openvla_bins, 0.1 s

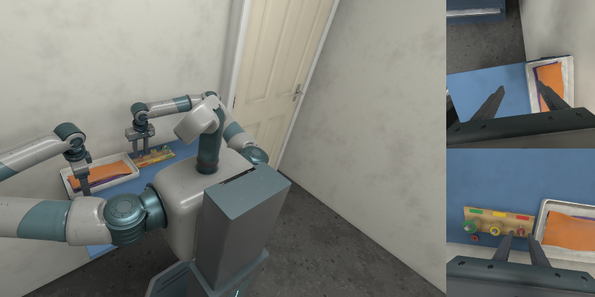R -432 21 1180, -24 71 66, -77 28 -57, 39. L -558 142 902, -24 71 66, -59 -65 47, 90. Base. Camera 1620, 14 -81 -57

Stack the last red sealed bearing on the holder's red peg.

130 123 128 128 128 128 77 128 128 128 128 128 128 180 128 128 128
